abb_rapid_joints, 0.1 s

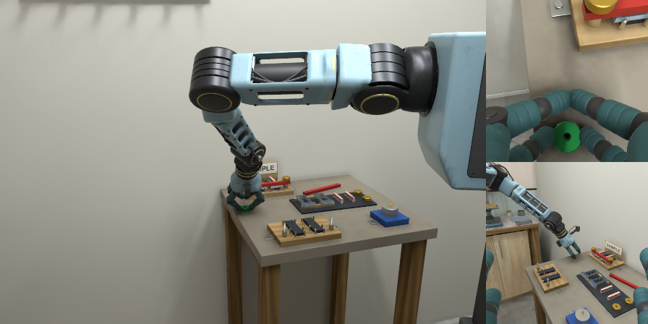R joints -8 52 2 137 125 -55 31, 337 -79 317, 7 100 -7, 100 -7 0, 112, tips 19 -66 131, 19 66 131, -19 66 131, -19 -66 131. L joints 48 95 -87 105 -129 26 -38, 424 521 25, 51 13 -85, 25 -97 0, 0, tips 19 7 127, 19 -4 125, -19 -17 130, -19 18 130. Torso joints 775. Base. Camera -623 359 468, 94 15 -29, 15 -99 -2
T_ROB_R: MoveAbsJ [-7.7,51.7,2.3,136.7,125.4,-54.9,30.7], vmax, fine, tool0;
T_ROB_R: g_MoveTo 111.7;
T_ROB_R: Set_thumb [18.6,-65.8,131.2];
T_ROB_R: Set_index [18.6,65.7,131.2];
T_ROB_R: Set_middle [-18.6,65.7,131.2];
T_ROB_R: Set_ring [-18.6,-65.7,131.2];
T_ROB_L: MoveAbsJ [48.3,95.5,-86.9,104.6,-128.7,26.5,-38.4], vmax, fine, tool0;
T_ROB_L: g_MoveTo 0.0;
T_ROB_L: Set_thumb [18.6,7.5,126.5];
T_ROB_L: Set_index [18.6,-4.2,125.1];
T_ROB_L: Set_middle [-18.6,-16.9,129.7];
T_ROB_L: Set_ring [-18.6,17.6,129.9];
Set_torso [775.0];
Set_base [0.0,0.0,0.0];

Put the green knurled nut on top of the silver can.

T_ROB_R: MoveAbsJ [-7.7,51.7,2.4,136.7,125.4,-54.9,30.6], vmax, fine, tool0;
T_ROB_L: MoveAbsJ [48.9,97.3,-85.6,106.5,-126.1,27.9,-40.7], vmax, fine, tool0;
T_ROB_L: g_MoveTo 3.1;
T_ROB_L: Set_thumb [18.6,17.5,130.5];
T_ROB_L: Set_index [18.6,-17.2,131.1];
T_ROB_L: Set_middle [-18.6,-17.9,130.7];
T_ROB_L: Set_ring [-18.6,17.6,130.9];
